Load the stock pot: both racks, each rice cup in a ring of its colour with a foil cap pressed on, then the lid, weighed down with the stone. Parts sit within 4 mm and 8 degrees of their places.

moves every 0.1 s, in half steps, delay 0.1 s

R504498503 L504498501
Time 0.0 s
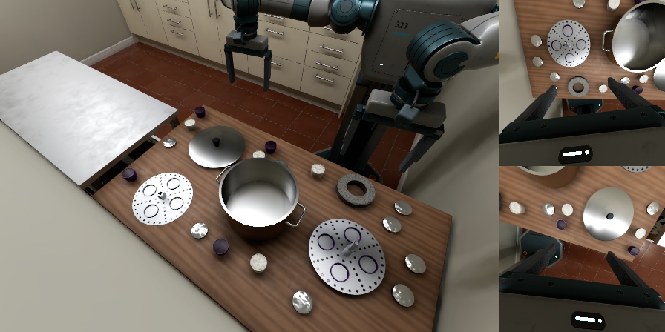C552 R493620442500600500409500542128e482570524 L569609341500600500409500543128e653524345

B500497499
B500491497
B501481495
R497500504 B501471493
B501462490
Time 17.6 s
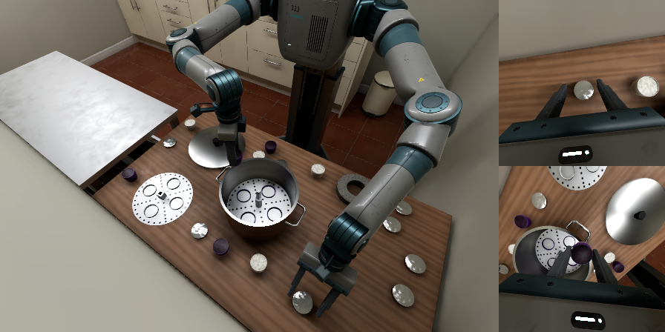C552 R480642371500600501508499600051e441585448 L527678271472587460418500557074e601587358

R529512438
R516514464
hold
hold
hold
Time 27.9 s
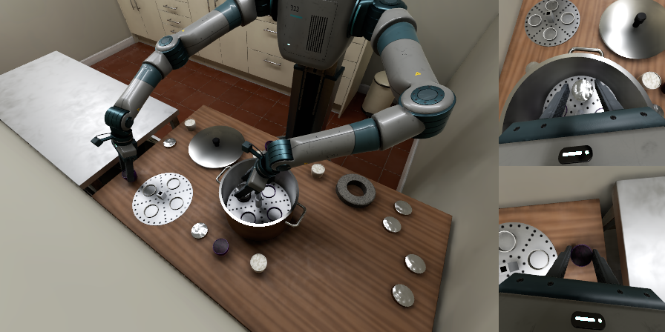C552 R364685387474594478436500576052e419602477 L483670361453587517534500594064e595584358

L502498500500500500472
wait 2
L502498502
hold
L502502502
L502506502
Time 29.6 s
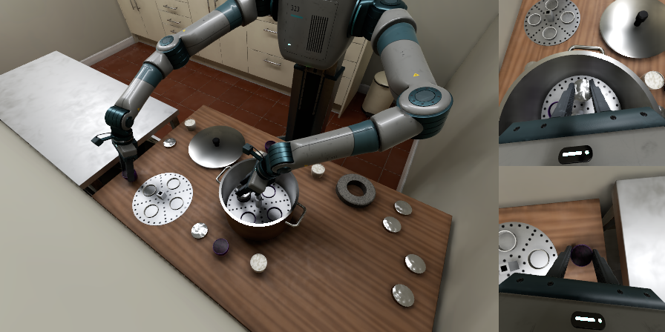C552 R364685388474594477436501576052e419603477 L482673361452586517534500594036e594586358

hold
hold
R500500500
R498500500
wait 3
R509472497 L504486503
R517444493 L505444505
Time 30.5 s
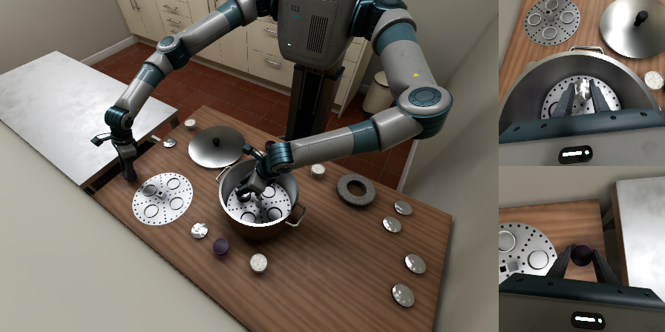C552 R364685388474594477436501577052e420603476 L482673361452586517534500594036e594586358

R539416484 L508404513e513438496
R564400480500498500500 L510372524498498500500
R590402472500496500500 L522374540497488495500
R605416465500494500500 L528388553497476491500
R617434457502492500500 L534414562498464486500
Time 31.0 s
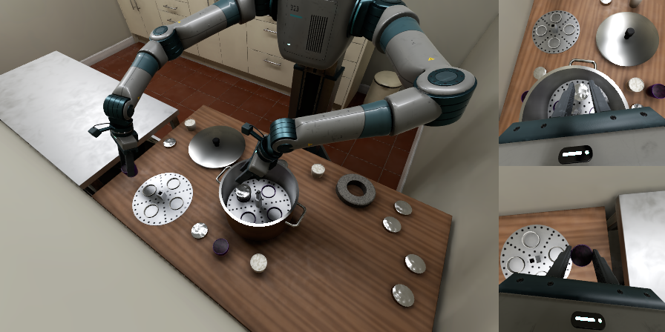C552 R374669383474594477435500576052e416595480 L484654365454587515531500595036e598574357

R624448452502492500500 L537438571499458484536e492404513
R626454450500492500500 L540462578499456482500
R628460450500492500500 L543480582499456482500
R630462451500492500500 L545496583499456482500
R630464449500492500500 L543508582501456482500
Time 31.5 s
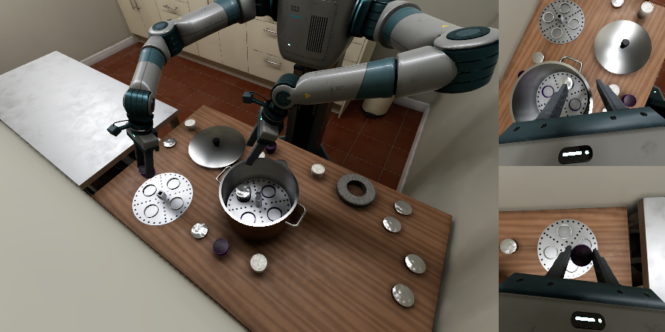C552 R396660374475594476431500572052e418589475 L491644378460592502505500600072e597555360

R632468449500492498500 L542516578503454482500
R630468449500490498500 L540520576505454483500e441480514
R630466451500490498500 L540524576505454483500
R630466451500490500500 L540528576507456481500
R630466451500492500500 L540530578507456483500
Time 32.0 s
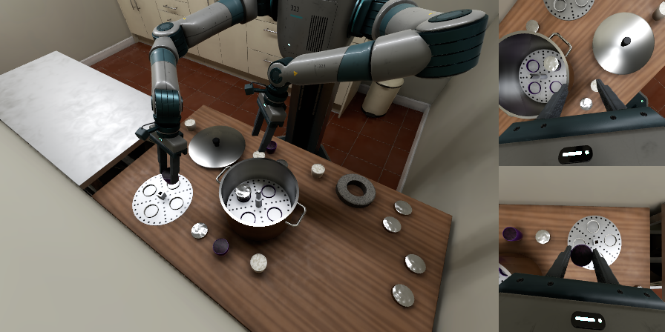C552 R422653362477594475427500568052e425586464 L500647393473596493473500596072e587548363

R632466451500492500500 L540534576509456483500
R630466451498492500500 L538538575509456483500
R630466451498490500500 L538544575511456484500e439526512
R630468451 L536552575511456486500
R630468451500492500500 L536560573513456486500
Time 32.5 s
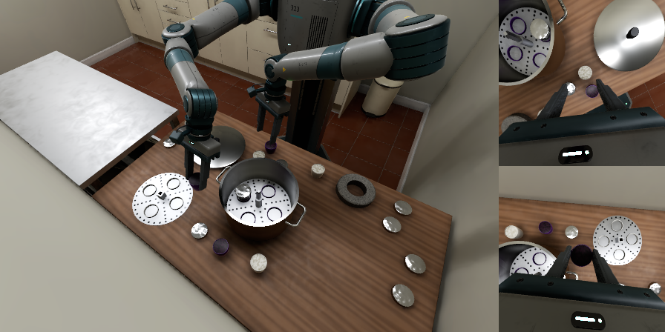C552 R451646351478594473422500563052e438582451 L508655410489599492442500582072e575551365

R632470449500492500500 L532572564512456488500
R630472451500492500500 L527580555512458488500
R623480454500492500500 L520578540510464489500
R612488458 L514568527509472493500
R591502467498496500500 L506544515505482497500e490540500
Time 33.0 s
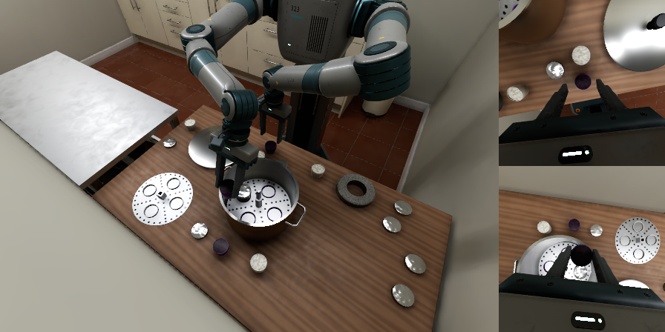C552 R477641340480594473419500559052e456579438 L514670421499600498421500561072e565563366

R569512477498496500500 L503522509
R538514488
R517508497
hold
hold
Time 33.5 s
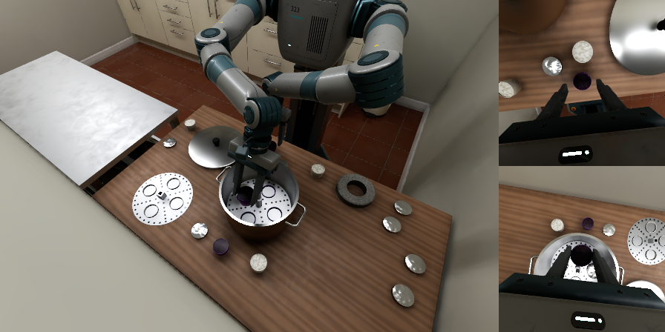C552 R488643335480594472418500557052e467580433 L515674422500600500418500557072e564568366

hold
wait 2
R499496506
hold
L497500504
hold
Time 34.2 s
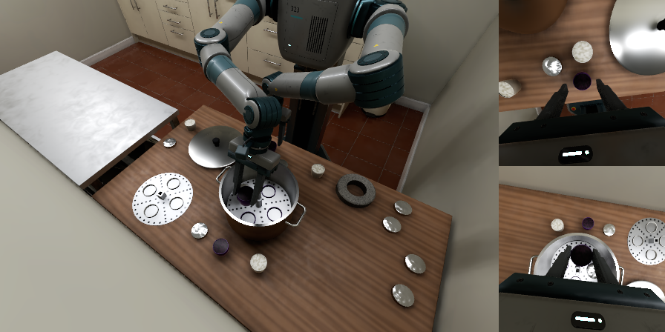C552 R488643335480594472418500557052e467580433 L515674422500600500418500557072e564568366

hold
R499498504 L500498502
hold
R499502504 L502500502
R499520504 L502518502
R500546502 L502538502
R500576502 L502550502
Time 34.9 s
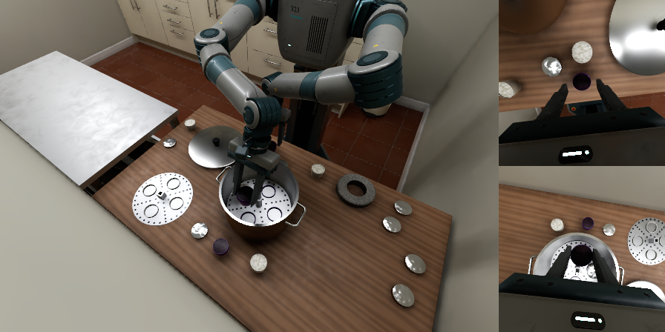C552 R488644335480594472418500557052e467580433 L514675422500600500418500557072e564568366

R500594500 L500550502
R502600502 L500542502
R501598504 L500532502500500500500
R501588504 L501518504
R499578504
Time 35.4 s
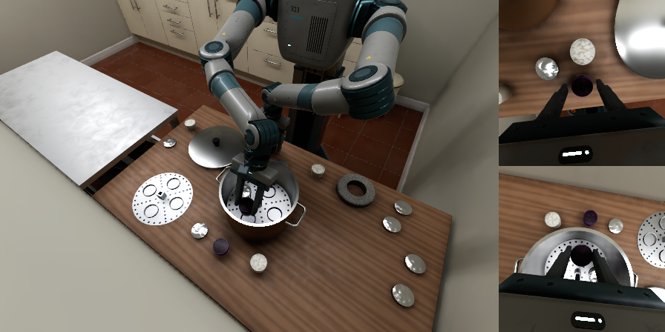C552 R488662335480594472418500557052e469590433 L514685422500600500418500557072e563576366

R499564504
R499554504
R501540504
R501530504
R502516502
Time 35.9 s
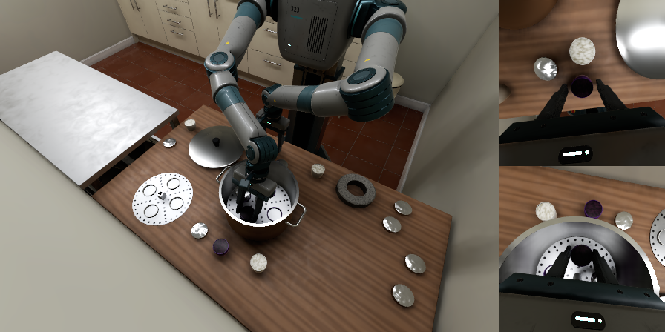C552 R488676335480594472418500557052e471598433 L515686422500600500418500557072e563577366

R500506502
hold
R499498504500500500511 L500498502500500500478
hold
hold
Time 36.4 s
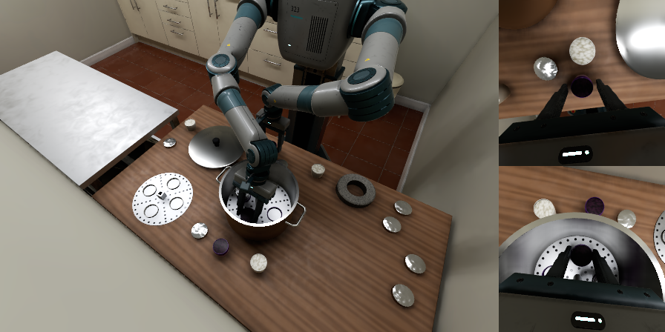C552 R488679335480594472418500557062e472600433 L515686422500600500418500557060e563577366

hold
R499494504
R499470504
R497442506e488478502
R492406513e471458503
R486384522e456446509
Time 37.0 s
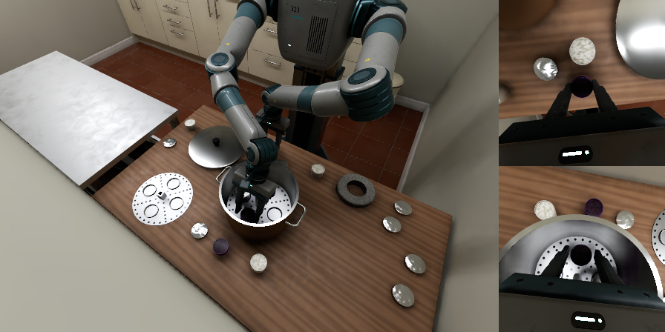C552 R488676335480594472418500557063e471598433 L514686422500600500418500557052e563577366

R475376538505500497500
R462378555509500493500 L500494502
R449392575513502492500 L500470500
R438410589516500490500 L498438498e511446496
R432432604518500489500 L498400488
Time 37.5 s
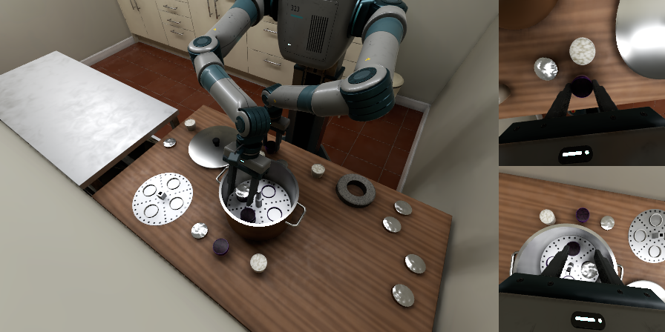C552 R482652343482595475418500557063e458586437 L515685422500600500418500557052e563576366

R424452613518500487500 L498376477
R421472621521500485500 L495366457
R419486622520500487500 L494370436
R419496622520500487500 L492382414
R419502620520500487500 L493398397e579438491
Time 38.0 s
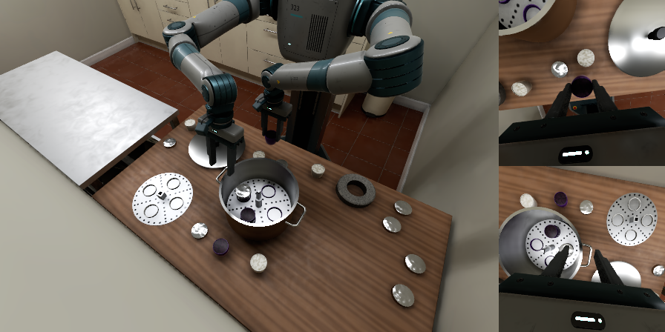C552 R467643365491599486418500557063e438580451 L514662416500600500418500557052e571558365

R422504615518500489500 L492416381e572460492
R428504606516500490500 L489434370e566476491
R441502587513500492500 L489448360e556492491
R454502569511500494500 L489460358e544500491
R472500544 L491470361e530508493
